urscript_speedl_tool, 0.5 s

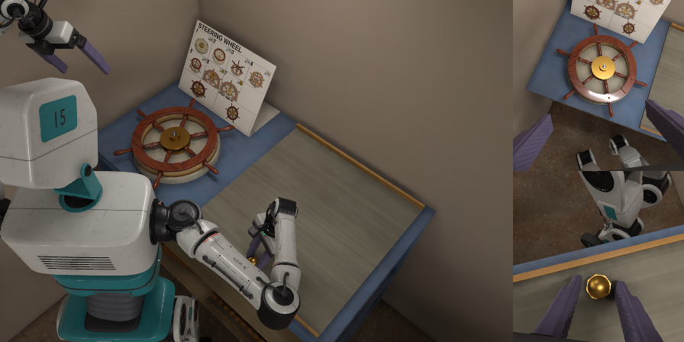R 0 1281 611, -32 94 -14, -42 0 91, 47. L -462 782 936, 25 93 27, 95 -19 -25, 128. Base. Camera 1311, 0 80 60, 100 0 0

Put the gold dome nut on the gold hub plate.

speedl(in_tool([-0.001, -0.001, 0.004, 0.00, 0.00, 0.00]), a=5) # right
rq_move(241) # right
speedl(in_tool([0.000, 0.000, 0.000, 0.00, 0.00, 0.00]), a=5) # left
rq_move(0) # left
set_base([0.000, 0.000, 0.000])
